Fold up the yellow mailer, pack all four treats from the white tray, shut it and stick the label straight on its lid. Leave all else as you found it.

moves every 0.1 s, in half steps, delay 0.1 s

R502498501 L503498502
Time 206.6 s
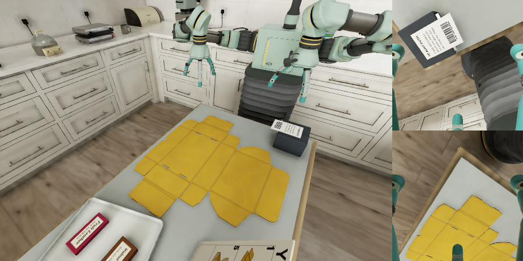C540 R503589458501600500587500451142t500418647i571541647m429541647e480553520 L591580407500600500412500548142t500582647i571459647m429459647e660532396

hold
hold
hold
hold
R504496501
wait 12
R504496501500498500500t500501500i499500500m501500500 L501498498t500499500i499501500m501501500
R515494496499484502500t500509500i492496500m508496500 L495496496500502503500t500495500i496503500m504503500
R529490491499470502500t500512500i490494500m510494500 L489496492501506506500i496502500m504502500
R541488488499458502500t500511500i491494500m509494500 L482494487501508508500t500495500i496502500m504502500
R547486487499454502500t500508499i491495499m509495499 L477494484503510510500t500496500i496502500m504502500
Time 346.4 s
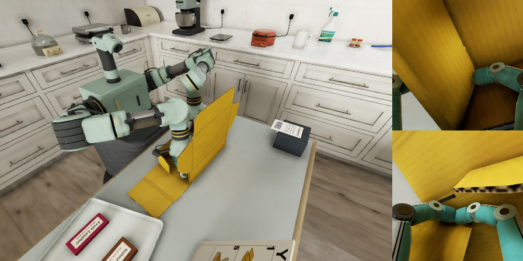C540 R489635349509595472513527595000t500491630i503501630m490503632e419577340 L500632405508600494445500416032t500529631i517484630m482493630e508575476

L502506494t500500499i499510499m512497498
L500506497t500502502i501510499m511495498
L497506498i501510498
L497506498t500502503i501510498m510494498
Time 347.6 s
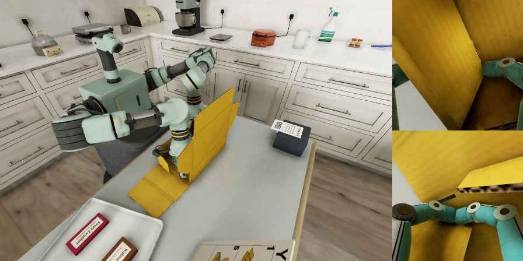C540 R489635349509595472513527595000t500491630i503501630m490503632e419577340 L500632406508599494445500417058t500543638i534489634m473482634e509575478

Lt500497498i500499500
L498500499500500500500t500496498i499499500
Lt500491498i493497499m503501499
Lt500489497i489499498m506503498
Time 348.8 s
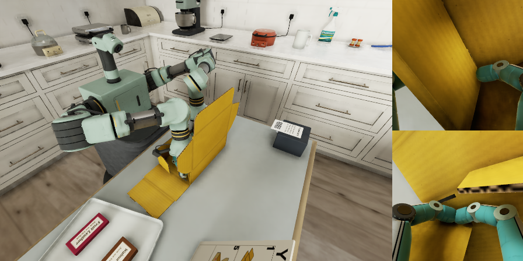C540 R489635349509595472513527595000t500491630i503501630m490503632e419577340 L502633405507600495441500419050t500534633i529484634m472484634e509576477

L500498500
R500500500
hold
Lt500499500
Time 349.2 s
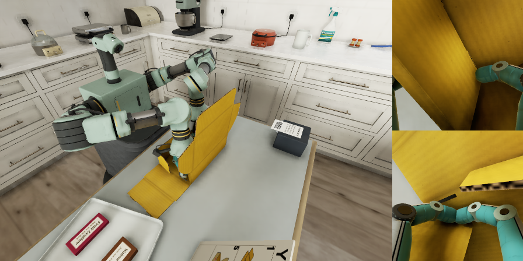C540 R490635349508596472514527595000t500491630i504502630m490503632e419576341 L502633405507600495441500419050t500533633i529484634m472484634e509576477

hold
R497510500 Lt500498500
R496524499498494499500 L500498500500502500500
R496530499 L504500498t500498500
L507500493500504503500t500499500i499500499m500500499
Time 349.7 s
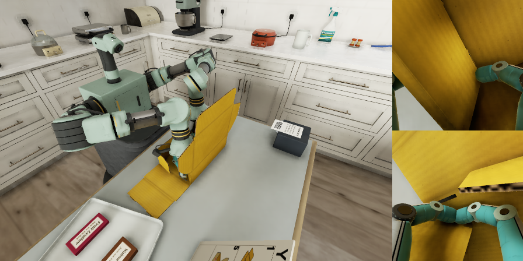C540 R490635349509595471514527595000t500491630i503501630m490503632e419576340 L502633405507600495441500419050t500533634i529484634m472484634e509575477

L510502493i495502499m504502499
R497528498500498500500 L509504491502504501500t500500501
L506504495502502501500
Li496503500m505503500
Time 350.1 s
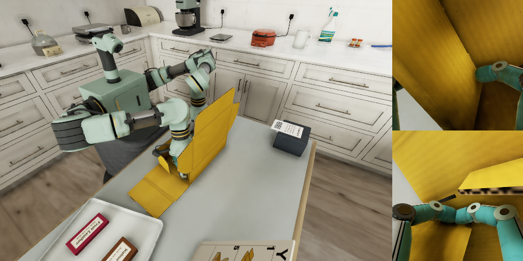C540 R489635349510595472513527595000t500491630i503501630m489503632e419577340 L503633404506600495440500420046t500533634i526485633m474485633e509576476

Li496503500
Lt500499499i496503500m505503500
Lt500499499i495503499m500500499
hold
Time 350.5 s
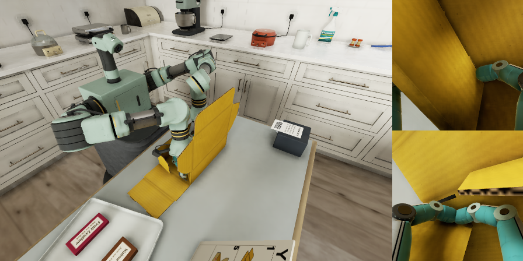C540 R489635349510595472513527595000t500491630i503501630m489503632e418577340 L504634403505600496439500421040t500534635i522487633m478487633e509576475

Li495503499
hold
Li496504500
Li496504500
Li495504499
Li495505499
Li495505498
Li494505498
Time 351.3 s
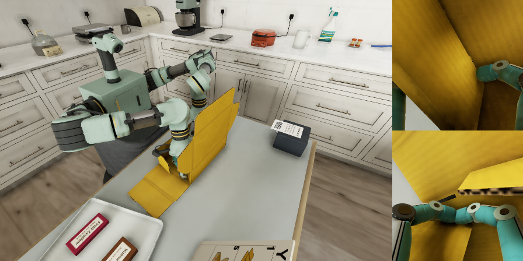C540 R489635349510595472513527595000t500491630i503501630m489503632e418577340 L504634404505600496439500420037t500534634i516488634m478487632e509576476

L497500500i494506498
L499500502
Li494506498
L499500502i494506498
Li494506498
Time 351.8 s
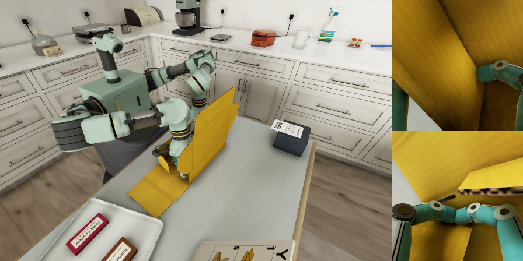C540 R489635349510595472513527595000t500491630i503501630m489503632e418577340 L504634404505600496439500420035t500534634i513490635m478487632e509576476

Li494506498
Li494506497
Li494507497
Li494507497
Lt500498499i497505497m501501500
Lt500490495i488510488m510506494
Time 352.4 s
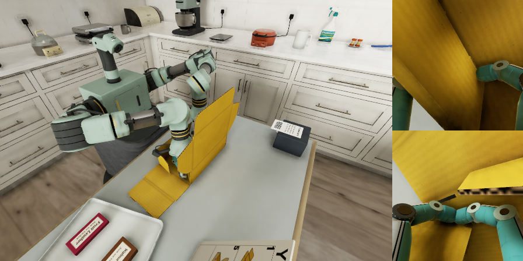C540 R489635349510595472512527595000t500491630i503501630m490503632e418577340 L504634404506600496439500420033t500534634i509491636m478487632e509576476

Lt500482491i480515479m519511487
L497500498t500479489i477517473m521512483
Li482517478m514509490
Lt500483490i484517481m513509491
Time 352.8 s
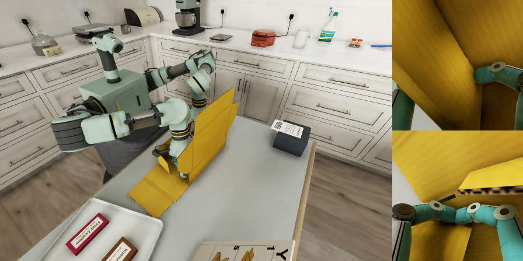C540 R489635349510595472512527595000t500491630i503501630m490503632e418577340 L504634404505600496439500420018t500528632i502492630m488492626e509576476

Lt500484492i480517480m516509490
Ri485492482 Lt500489496i481516483m518508489
Lt500488495i480516481m519509487
R496520499492500497500 L496498495496500495500t500487493i480516479m521510485
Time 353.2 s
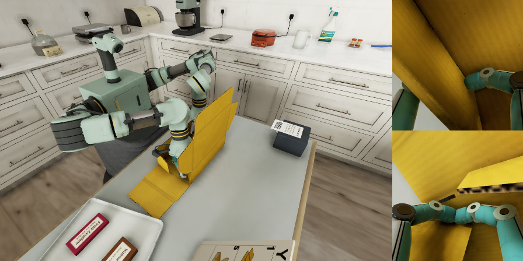C540 R489635349510595472512527596000t500491630i503501630m490503632e418577340 L504634405505600496439500420007t500517629i498496630m488495629e509576476

R492508501483504493500 L496500495491500489500t500485491i480516477m522510483
R489498502475504487500t500513491i487494485m522491481 L496500495487500483500
R483490503473500486500t500506497i495498494m513496491 L496502495487500481500t500485490
R480486500478488486500t500498501i505504501m503502499 L496502495489500485500m523511482
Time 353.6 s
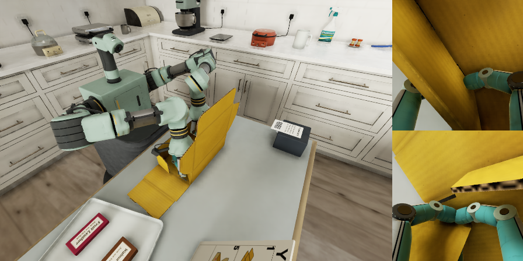C540 R489635349512593465514533593000t500491630i503501630m490503632e418575340 L504634404510599492439500421007t500517630i498496631m488495630e509576478

R475486497487472491500t500498502i506504502m501502500
R480484493493468493500t500489502i514509502m494507499
R485482494498474496500t500486502i517509501m492507498
R492478497t500486501i515508501m492506499 Lm522511481
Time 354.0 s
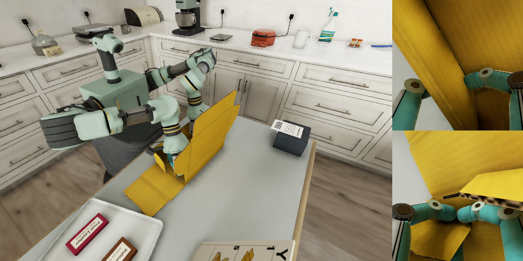C540 R486633348521589459506541591009t500487632i509506632m488506633e413573338 L504633404517598488439500421007t500517631i498496632m488495631e509575479

R497476500500494500500t500496499i505502500m496502500 L500502500
R496464505t500502499i499499500
R494450508m501499500
R492432514503498500500t500503500i499500500
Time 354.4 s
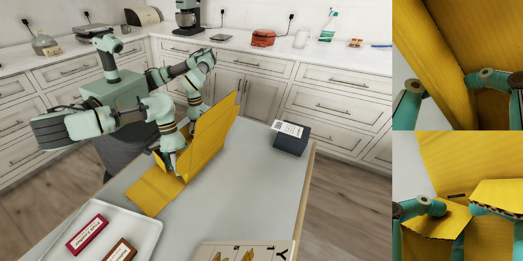C540 R485629348524588460501541591030t500477633i521512633m481511632e410572337 L504633404517598488439500421007t500517631i498496632m488496631e509575480

R493420520506496499500t500504498i497499498m503498498
R498426526515490496500t500504498m503498498
R506446529525484493500i497498498m504498498
R516470529534480490500t500506498i493496496m507496496
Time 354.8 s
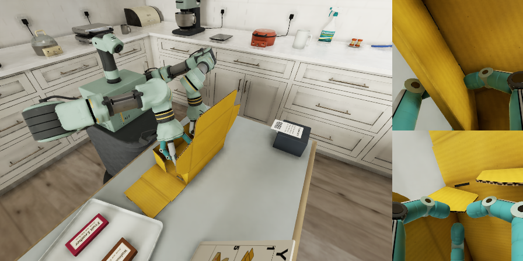C540 R484618351525590463499538593023t500481631i518510631m483510631e407566340 L504633404517598488439500421007t500517631i498496632m488496631e509575480

R522486528538478488500t500510494i487492491m513492491
R524492528538476488500t500502502i499499503m501499503
R524496528538476488500t500500504i501501505m499501506
R524496528540476489500t500499505i502501507m498501507
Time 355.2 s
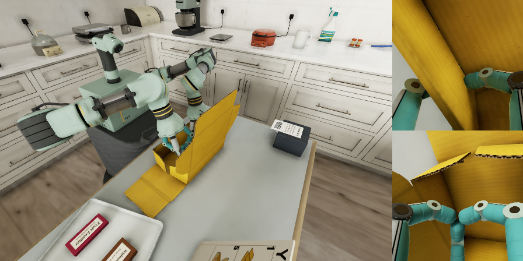C540 R488614356534593486489519598004t500489628i509505626m493504626e405571335 L504633404517598488439500421007t500517631i498496632m488496631e509575480

R524498528541476488500t500503501i498499502m502499502
R524496528541476488500t500505500i496498500m504498500
R524498528539474487500t500505500i495497500m505497500
R527496527538476488500t500504500
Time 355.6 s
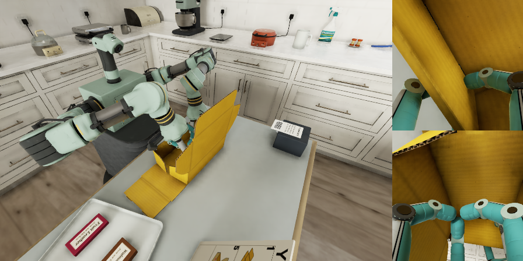C540 R492614362540591513476497597005t500490632i510506633m491505633e405580331 L504633404517598488439500421007t500517631i498496632m488496631e509575480

R526498529538476488500t500504500i496497500m504498500
R529502531540476489500t500503498i496498497m504497497
R531510535541476488500t500503498i496498497
R533524539534478490500t500503498m505497497
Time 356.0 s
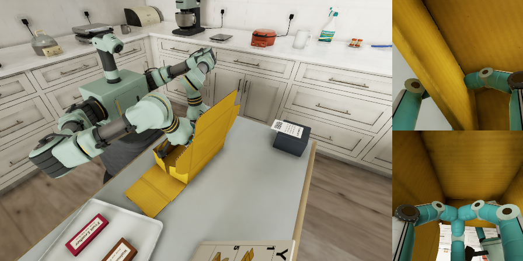C540 R497613367543582538462478590000t500493633i507504634m494504634e408589329 L504633404517598488439500421007t500517631i498496632m488496631e509575480

R534540545526484492500
R532550545
R528554543507496497500m504497497
R519542531
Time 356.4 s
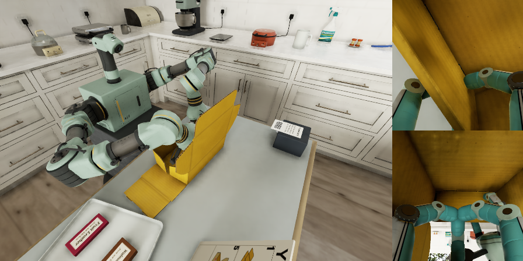C540 R503619374541572556451466580000t500493633i507504633m494504634e413599329 L504633404517598488439500421007t500517631i498496632m488496631e509575480

hold
hold
R499500502m504498497
hold
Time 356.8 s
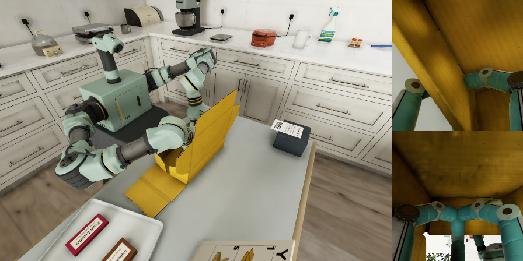C540 R505624378541571556451466580000t500493633i507504633m494504634e415602330 L504633404517598488439500421007t500517631i498496632m488496631e509575480

Rt500502498
hold
hold
Rm503498497
R500498503
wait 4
Re499488502
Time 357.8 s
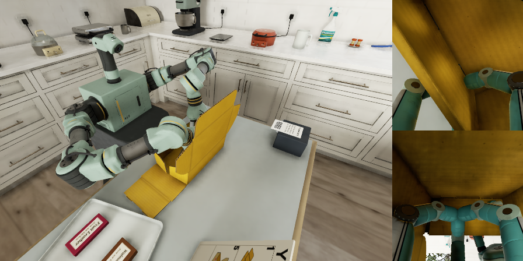C540 R506625378541571556451466580000t500493633i507504633m494504633e416602330 L504633404517598488439500421007t500517631i498496632m488496631e509575480

Re492470501
Re492452504
Re491448506
Re491448509
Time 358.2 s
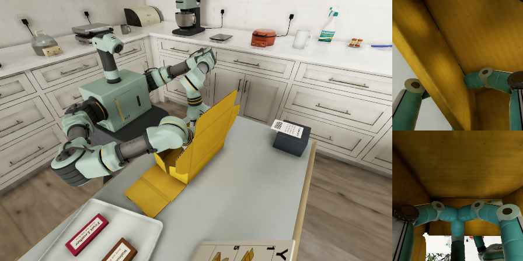C540 R506625378541571556451466580000t500493633i507504633m494504633e414598330 L504633404517598488439500421007t500517631i498496632m488496631e509575480

Re495448511
Rm503499497e493448513
R499498502e497448515
Re499458514
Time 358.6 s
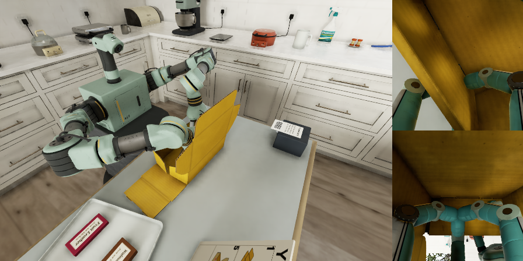C540 R506625378541571556451466580000t500493633i507504633m494504633e412589331 L504633404517598488439500421007t500517631i498496632m488496631e509575480

hold
hold
hold
R500500503
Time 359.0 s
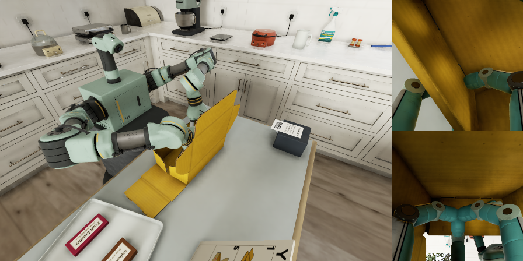C540 R506625378541571556451466580000t500493633i507504633m494504633e412583333 L504633404517598488439500421007t500517631i498496632m488496631e509575480

R505510514500502500500
R511524523
R515534533500502500500
R517538537500502500500
R517530535
